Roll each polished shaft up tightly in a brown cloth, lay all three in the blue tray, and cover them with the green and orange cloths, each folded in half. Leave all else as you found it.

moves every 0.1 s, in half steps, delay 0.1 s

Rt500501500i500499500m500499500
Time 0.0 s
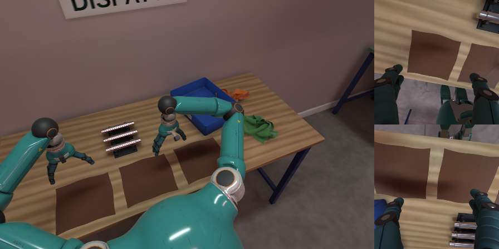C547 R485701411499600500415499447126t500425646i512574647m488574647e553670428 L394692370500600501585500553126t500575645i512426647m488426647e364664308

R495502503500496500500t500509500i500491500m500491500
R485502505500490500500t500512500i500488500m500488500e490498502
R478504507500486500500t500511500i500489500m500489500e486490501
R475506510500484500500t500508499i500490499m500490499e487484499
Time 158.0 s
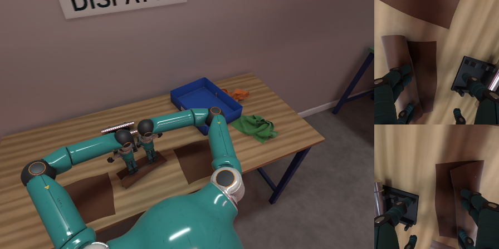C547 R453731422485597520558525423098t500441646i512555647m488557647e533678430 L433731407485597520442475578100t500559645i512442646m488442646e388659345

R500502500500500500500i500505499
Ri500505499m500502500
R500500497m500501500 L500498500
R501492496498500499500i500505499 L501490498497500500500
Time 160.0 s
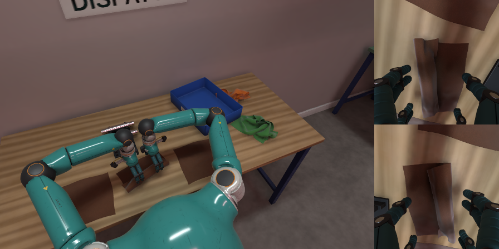C547 R463730408501600498560498420101t500441646i512559646m488558646e534679430 L444731393501600499440502580100t500559645i512442646m488442646e387661344

R509514489492500493500 L509512489491500495500
R508516491494500495500 L506514490494500495500
R507516492495500496500 L504516493495500496500
R502518494496500499500 L504518495495500496500
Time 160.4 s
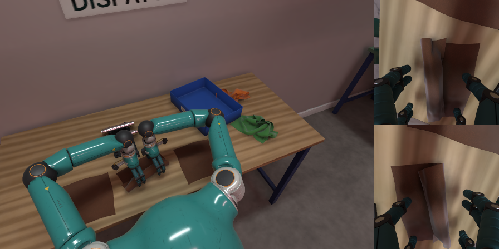C547 R465733406505600494560492420101t500441646i512559646m488558646e533680430 L445734391505600494440508580100t500559645i512442646m488442646e387663345

R501518496496500499500 L504520495
R504512495 L504514495
R505504494 L505504494
R505500494 L505500494
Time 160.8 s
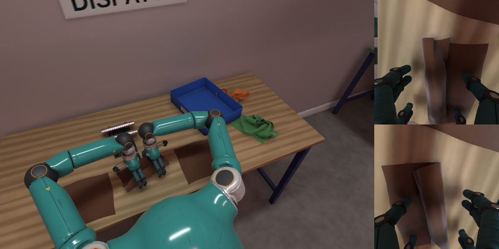C547 R466736405506599492560490421101t500441646i512559646m488558646e534682430 L446737389506599492440510580100t500559645i512442646m488442646e387665345

R505500494 L504500493
R505500494 L504500493
R505500491 L505500494
R505500491 L507500492
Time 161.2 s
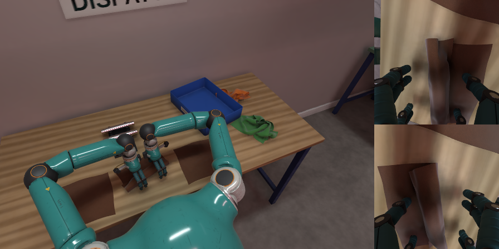C547 R467736403506599492560490421101t500441646i512559646m488558646e534682430 L447737388506600492440510580100t500559645i512442646m488442646e387665345

R507500492 L507500492
R505500494 L505500494
R505500494 L505500494
R507500492 L505500491
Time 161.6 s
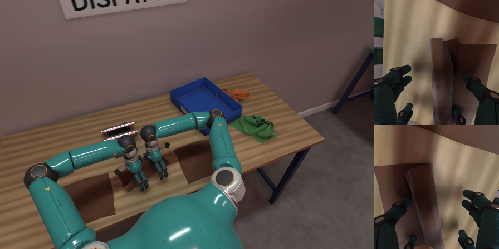C547 R468736402506599492560490421101t500441646i512559646m488558646e535683430 L448737387506600492440510580100t500559645i512442646m488442646e387665345

R505500491 L505500491
R505500491 L507498492
R507498492e503490500 L505496494
R505494494 L507494492
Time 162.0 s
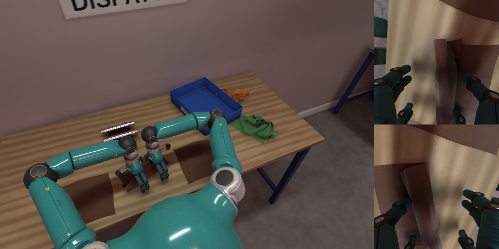C547 R469736400506599492560490421101t500441646i512559646m488558646e536682430 L450736385506600492440510580100t500559645i512442646m488442646e387664345

R505492494 L507494492
R507494492 L505494494
R507494492 L504494493
R504494493 L504494493
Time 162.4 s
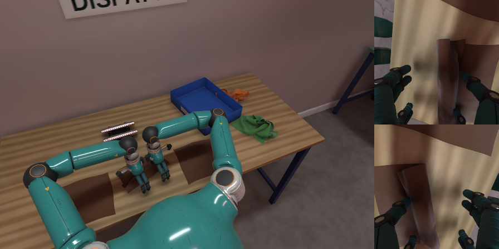C547 R471735398506599492560490421101t500441646i512559646m488558646e537681430 L451735383506600492440510580100t500559645i512442646m488442646e387664345

R504496493 L507496492
R507496492 L507496492
R507496492 L507496492
R507496492 L507496492
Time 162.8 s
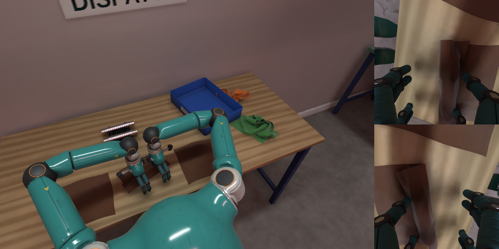C547 R472734397506600492560490421101t500441646i512559646m488558646e537680430 L452734381506600492440510580100t500559645i512442646m488442646e387663345

R505496491 L505496491
R505496491 L505496491
R507496492 L507496492
R507498492 L507496492
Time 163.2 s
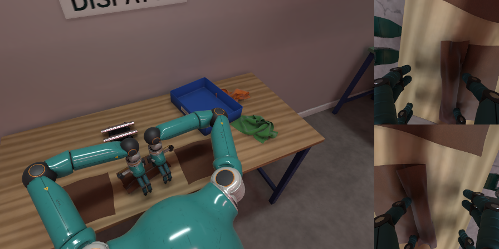C547 R473733395506599492560490421101t500441646i512559646m488558646e538680430 L453733380506600492440510580100t500559645i512442646m488442646e387662345

R507498492 L507498492
R505498491 L505498491
R505498491 L505498491
R507498492 L507498492
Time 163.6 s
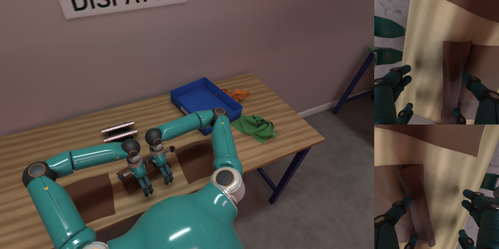C547 R474732393506600492560490421101t500441646i512559646m488558646e538679430 L455733378506600492440510580100t500559645i512442646m488442646e387662345

R508498491 L507498492
R508500491 L508498491
R505500491 L505498491
R505500491 L505500491
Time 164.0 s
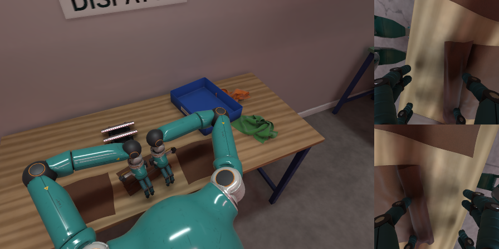C547 R476732391506600492560490421101t500441646i512559646m488558646e539679430 L456732376506599492440510580100t500559645i512442646m488442646e388661345

R505500491 L507500492
R507500492 L507500492
R507500492 L507500492
R507500492 L507500492
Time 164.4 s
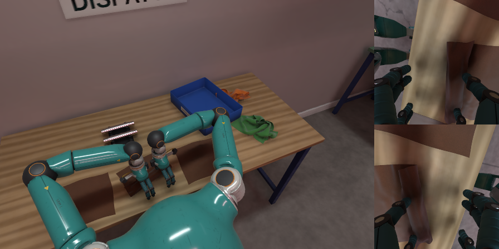C547 R477732390506600492560490421101t500441646i512559646m488558646e539679430 L457732374506599492440510580100t500559645i512442646m488442646e388661345

R507500492 L505500494
R507500492 L504500493
R505502494 L505500491
R505502494t500501500 L507500492
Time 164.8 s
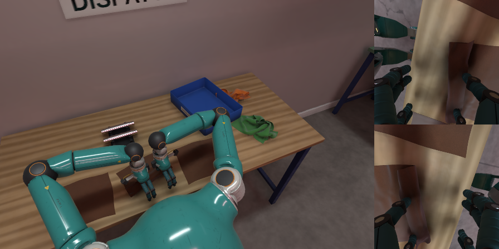C547 R478732388506600492560490421101t500440645i512559646m488558646e539679430 L459732373506599492440510580100t500559645i512442646m488442646e388661345

R504502493 L505500494
R505502491 L505500494
R505502494 L504500495
R504502495t500502500 L503500497
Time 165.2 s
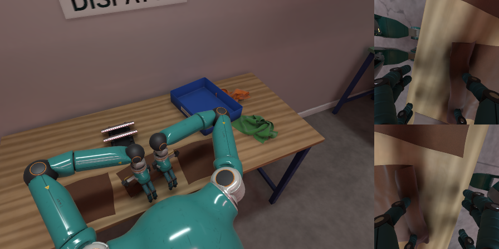C547 R479732387506600492560491421101t500440645i512559646m488558646e539679430 L460732371506599492440510580100t500559645i512442646m488442646e389661346

R501502498
hold
hold
hold
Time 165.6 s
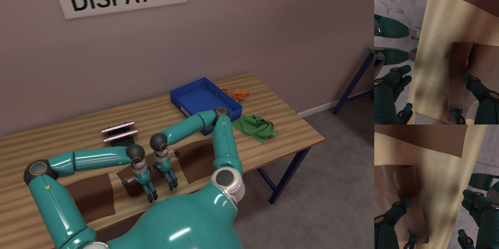C547 R479732386506600492560490421100t500442645i512559646m488558646e540679430 L460732371506599492440510580100t500559645i512442646m488442646e389660346

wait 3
Rt500499501
hold
hold
Rt500499500
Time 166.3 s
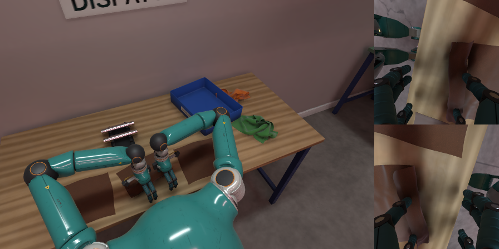C547 R479731386506600492560491421100t500441646i512559646m488558646e540679430 L460732371506599492440510580100t500559645i512442646m488442646e389660346

hold
hold
Rt500499500
hold
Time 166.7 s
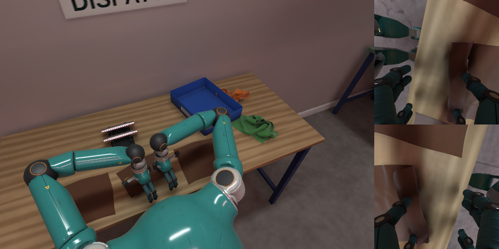C547 R479732386505600492560491421101t500441646i512559646m488558646e540679430 L460732371506599492440510580100t500559645i512442646m488442646e389660346

hold
hold
hold
hold
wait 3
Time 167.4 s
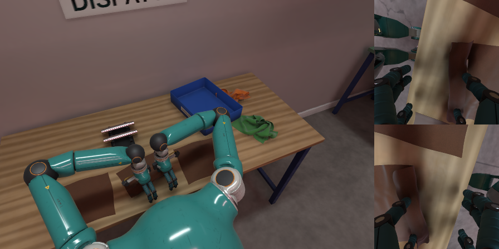C547 R479732386505600492560491421101t500440646i512559646m488558646e540679430 L460732371506599492440510580100t500559645i512442646m488442646e389660346

Rt500501499
hold
hold
hold
hold
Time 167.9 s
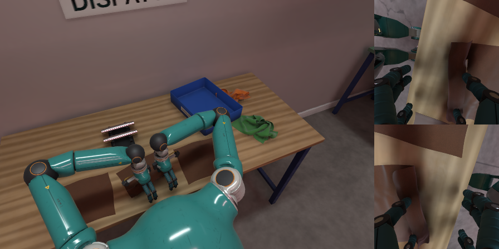C547 R479732386506600492560490421100t500441645i512559646m488558646e540679430 L460732371506599492440510580100t500559645i512442646m488442646e389660346

Rt500499501
hold
hold
hold
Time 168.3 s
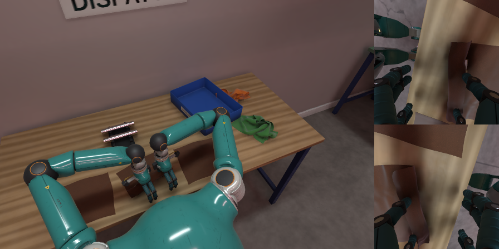C547 R479732386506600492560490421101t500441645i512559646m488558646e539679430 L460732371506599492440510580100t500559645i512442646m488442646e389660346

hold
hold
hold
hold
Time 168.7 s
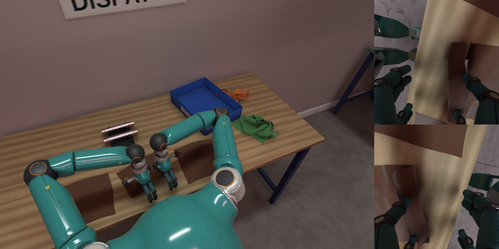C547 R479732386506600492560491421101t500441646i512559646m488558646e539679430 L460732371506599492440510580100t500559645i512442646m488442646e389660346

hold
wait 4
Rt500501500
hold
hold
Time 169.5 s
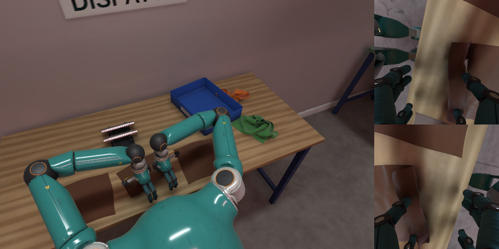C547 R479732386506600492560491421100t500441646i512559646m488558646e539679430 L460732371506599492440510580100t500559645i512442646m488442646e389660346

hold
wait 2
Rt500499500
hold
hold
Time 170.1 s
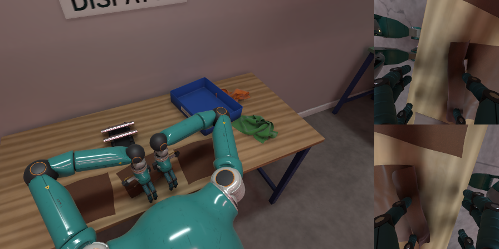C547 R479732386506600492560490421100t500441646i512559646m488558646e539679430 L460732371506599492440510580100t500559645i512442646m488442646e389660346

hold
hold
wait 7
Rt500499500
hold
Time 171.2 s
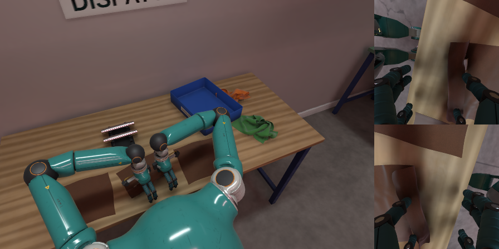C547 R479732386506600492560491421101t500441645i512559646m488558646e539679430 L460732371506599492440510580100t500559645i512442646m488442646e389660346

L498498499
R503498505500498500500 L497494495502498501500e500484494
R506492508502496501500 L495490493503494503500e501480493
R506488511503494503500 L494488492505492504500
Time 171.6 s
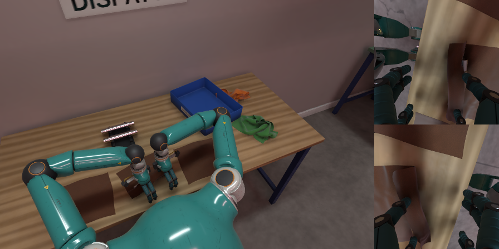C547 R480731387505600493561491421101t500440645i512559646m488558646e541678430 L459731370505600493439509578100t500559645i512442646m488442646e388658345

R505490512503492503500t500501500 L491490492505492504500
R504492511505492504500 L491494495505494504500
R499494510505494504500 L494496498506496505500
R495498509506496505500 L494498500506498505500
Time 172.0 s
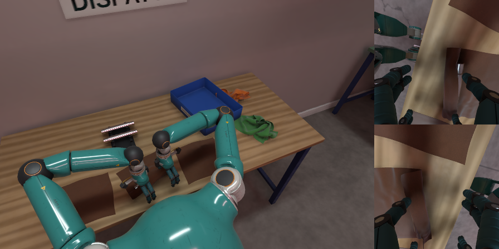C547 R481729390503600496566495425101t500441645i512559646m488558646e543677430 L458729369502600498435503576100t500559645i512442646m488442646e388655343

R494500510508500507500 L493500505508498507500
R489502512509500508500 L491502511509500508500
R488502514509500508500 L489502512509500508500
R488502514509500508500 L488502514509500508500
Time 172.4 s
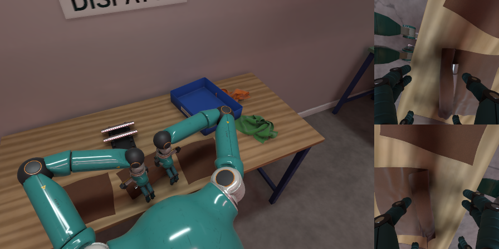C547 R479729393497600502566504425101t500441645i512559646m488558646e544677430 L455730371497600504434495575100t500559645i512442646m488442646e389654343

R487502515509500508500 L487504518509500508500
R487504515509500508500 L486504519509500508500
R487506515509500508500 L486504519509500508500
R485506514509500508500 L485504517509500508500
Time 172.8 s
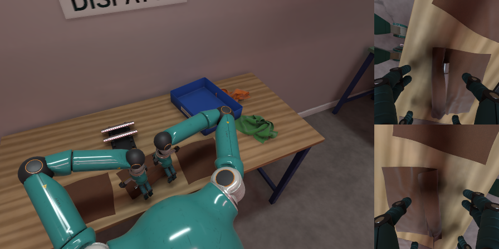C547 R476730396492599508565511425101t500441645i512559646m488558646e544677430 L453730375492599510435488575100t500559645i512442646m488442646e389653343

R487504512509500508500 L487504515509500508500
R489504512509500508500 L488506514508500507500
R491506511509500508500 L492506512508500507500
R491508511509500508500 L492508512509500508500
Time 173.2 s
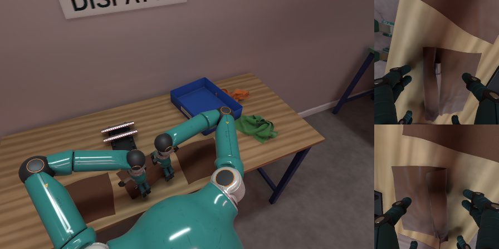C547 R473731399486598516564521426101t500441645i512559646m488558646e544678430 L450732378486598516436479574100t500559645i512442646m488442646e390653344

R491510511509500508500 L492508509509500508500
R492510509508500507500 L493510508508500507500
R493510508506500505500 L493510508506500505500
R493512508506500505500 L493512508506500505500
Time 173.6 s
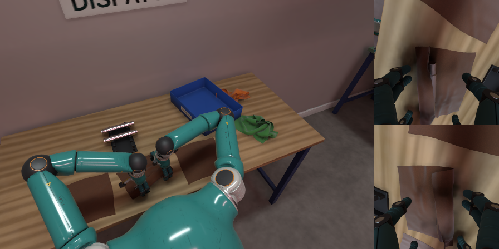C547 R471733401481596522563529428101t500441645i512559646m488558646e544680430 L448734381481596522437471572100t500559645i512442646m488442646e392653345

R495510506506500505500 L493510508506500505500
R495506506 L495506506
R495502506 L495502506
R495500506 L493500505
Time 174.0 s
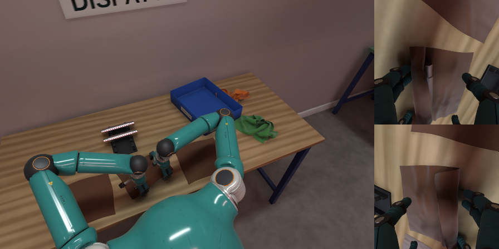C547 R470735403479595524562532429101t500441645i512559646m488558646e544681430 L447735382479595524438468571100t500559645i512442646m488442646e392654346

R495498506 L493498505
R495498506 L496498505
R496498505 L496500505
R496500505 L495500506
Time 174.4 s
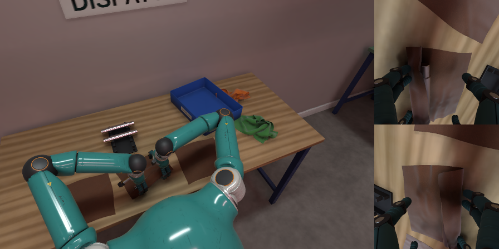C547 R469734404479595524562532429101t500441645i512559646m488558646e544681430 L446735383479595524438468571100t500559645i512442646m488442646e391654345

R495498506 L495498506
R495498506 L496498505
R496498505 L496498505
R497498503 L496496505
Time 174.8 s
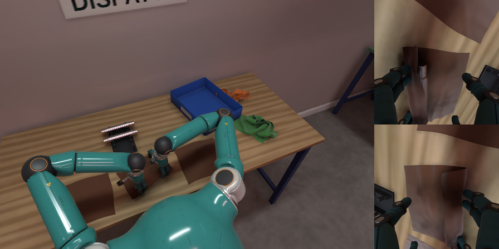C547 R468734405479595524562532429101t500441645i512559646m488558646e544681430 L445734384479595524438468571100t500559645i512442646m488442646e391654345

R497494503 L497494503
R496492505 L499492504
R496492505 L499492504e501490498
R497492503 L496492505e501490498
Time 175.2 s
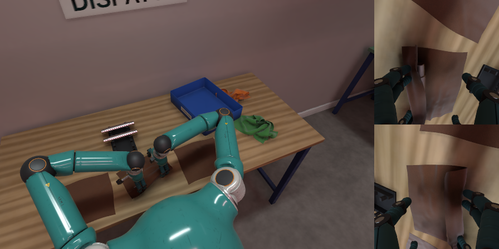C547 R467732406479595524562532429101t500441645i512559646m488558646e543680430 L444733385479595524438468571100t500559645i512442646m488442646e390653344

R497492503 L496492505e502490494
R496494505 L496494505e498494496
R496492505 L496492505e495500496
R496492505e500488500 L496492505e497498497
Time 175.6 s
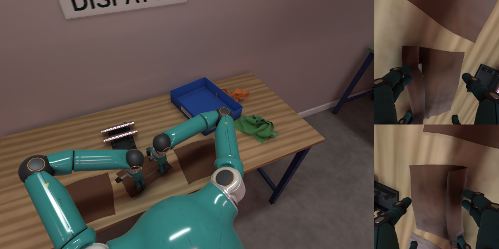C547 R466731407479595524562532429101t500441645i512559646m488558646e543679430 L443731386479595524438468571100t500559645i512442646m488442646e390652343

R496492505 L496492505
R495494506 L496492505
R496498505 L495498503
R495496506 L495498506498500499500
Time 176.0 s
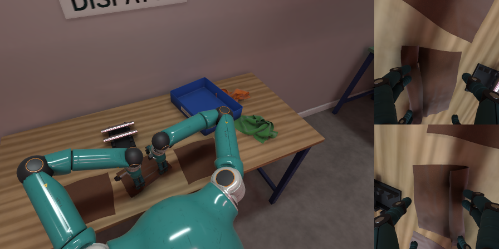C547 R465730408479595524562532429101t500441645i512559646m488558646e543677430 L442730387479595524438468571100t500559645i512442646m488442646e390651343

R493496508498500499500 L495498506
R493498508 L495498506497500497500
R495498506498500499500 L495498506
R495498506498500499500 L495498506498500499500
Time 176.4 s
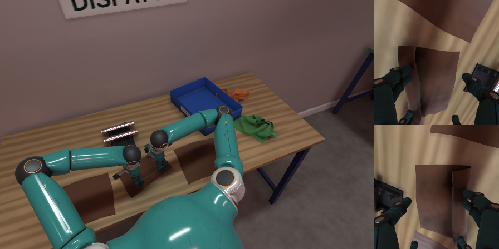C547 R464729409480595523563531428101t500441645i512559646m488558646e542677430 L441729388480595523437470572100t500559645i512442646m488442646e389651342

R495498506498500499500 L495498506498500499500
R495500506498500499500 L495500506
R495500506498500499500 L495500506498500499500
R495500506498500499500 L495500506
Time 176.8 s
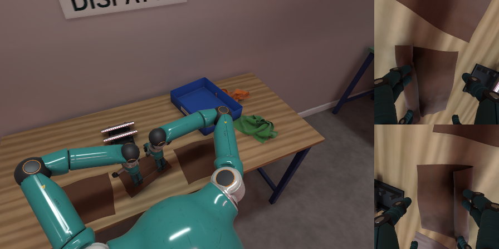C547 R463729410481596522563529428101t500441645i512559646m488558646e541677430 L440729390481596522437471572100t500559645i512442646m488442646e388652342

R496500505498500499500 L495500506498500499500
R496500505 L496500505
R496500505 L496500505
hold
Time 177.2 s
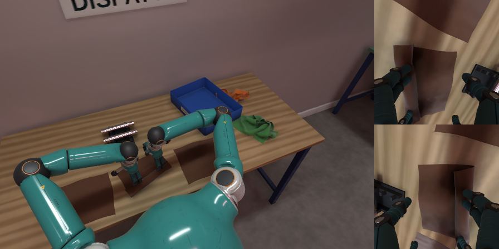C547 R462729411481596521563528428101t500441645i512559646m488558646e541677430 L439729391482596521437472572100t500559645i512442646m488442646e388652341

hold
R500500500498500499500i500498500m500498500 Lt500498500i500502500m500501500
R499498502t500509500i500489500m500490500 L499496502498500499500t500487500i500510500m500510500
R496492505t500512500i500487500m500487500 L497492503t500485500i500513500m500513500
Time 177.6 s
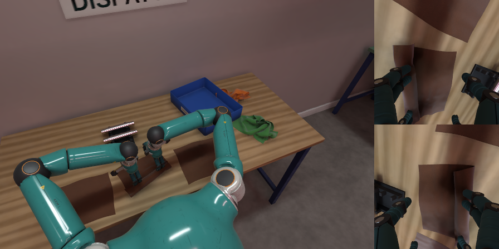C547 R462729412482596520563527428096t500443645i512556646m488556646e540677430 L439729391482596521437473573094t500556645i512445646m488444646e387652341

R496490507498500499500i500487500m500487500 L496490505498500499500t500490500i500513500m500512500
R496490507t500506500i500487500m500487500 L495490506498500499500t500496500i500513500m500512500
R496492507498500499500t500504500i500487500m500487500 L495490506497500497500t500498500i500512500m500512500
R496492507497500497500t500505500i500488500m500488500 L495492506t500496500i500512500m500512500
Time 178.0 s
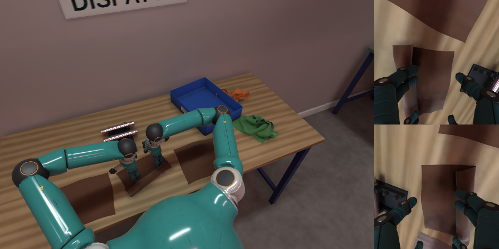C547 R461726413483597519564526427070t500453646i512540646m488539646e540676430 L438727392483597519436475573069t500546645i512461646m488459646e387652340

R495496509497500497500t500507500i500488500m500488500 L493496508497500497500t500493500i500512500m500512500
R495500509497500497500t500509500i500488500m500488500 L493500508495500496500t500491500i500512500m500512500
R496502510495500496500t500511500i500489500m500488500 L492502509495500496500t500488500i500512500m500512500
R495502512494500495500t500512500i500490500m500490500 L492502509495500496500t500488500i500506500m500511500
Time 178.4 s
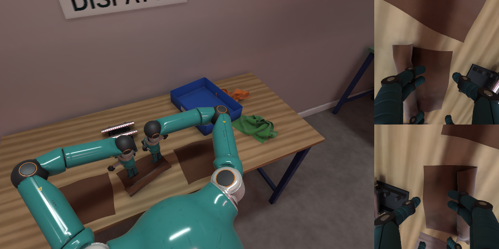C547 R460726415485598516564522427046t500462646i512526646m488526646e539676430 L436727394486598517436478574045t500537645i512474646m488473647e386653340

R495504512494500495500t500512500i500496500m500496500 L491504508494500495500t500488500i500505500m500505500
R495506512495500496500t500512500i500496500m500497500 L491506508494500495500t500488500i500504500m500504500
R497508513497500495500t500503499m500497500 L491508511494500495500t500494499i500507499m500506499
R497508513495500493500t500511496i500489497m500489497 L491508511494500495500t500498500i500502500m500502500
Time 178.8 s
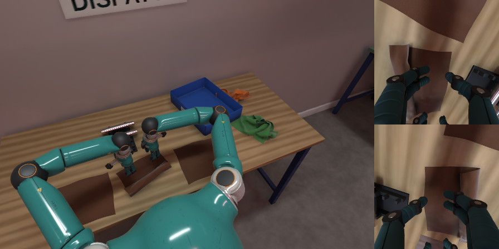C547 R459727417489599513565517426028t500475645i512520646m488520646e537677430 L435728396489599512435484574025t500523645i512480646m488480646e385655340

R497508513494500495500t500502500i500499500m500499500 L491510511494500495500t500495499i500503499m500504499
R497510513494500495500t500512497i500494498m500494498 L491510508494500495500t500485495i500509497m500509497
R497512513494500495500t500498502i500504502m500505502 L492510509494500495500t500499500i500501500m500501500
R496510510494500495500t500502500i500499500m500499500 L492510509495500496500t500503501i500497501m500496501
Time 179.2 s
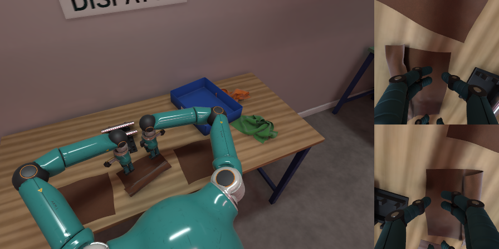C547 R459729420493599508566510425015t500483643i512515645m488515645e535678430 L433730397493599508435490575010t500514643i512487645m488487645e384658341

R498510509494500495500t500496502i500504501m500505501 L493512508495500496500i500494502
R496512507495500496500i500503501 L493510505494500495500m500496501
R496512507495500496500m500503501 L495510506495500496500
R498512506497500497500 L496512505497500497500
